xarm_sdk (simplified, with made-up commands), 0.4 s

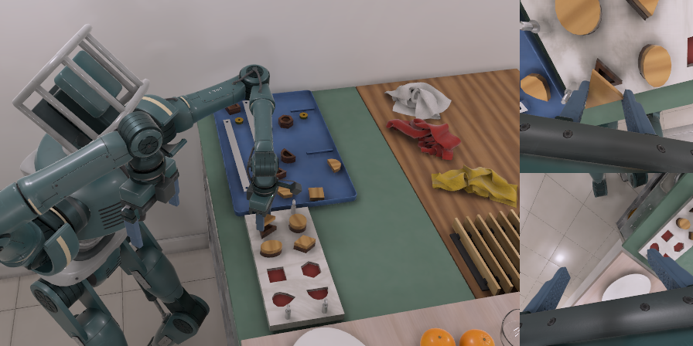R 325 -136 443, 0 0 -100, 0 100 0, 110. L 357 256 81, -1 1 -100, 15 -99 -1, 47. Base. Camera 837 -689 1239, -34 65 -68, 88 47 0
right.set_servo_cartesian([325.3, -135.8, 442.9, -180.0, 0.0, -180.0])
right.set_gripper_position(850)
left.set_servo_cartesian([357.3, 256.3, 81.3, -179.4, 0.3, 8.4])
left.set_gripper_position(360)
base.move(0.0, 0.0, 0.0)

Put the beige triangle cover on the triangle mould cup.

right.set_servo_cartesian([325.1, -135.8, 442.9, -180.0, 0.0, -180.0])
left.set_servo_cartesian([358.4, 257.9, 79.9, -179.6, 0.2, 8.3])
left.set_gripper_position(283)
base.move(-0.1, 0.1, 0.0)
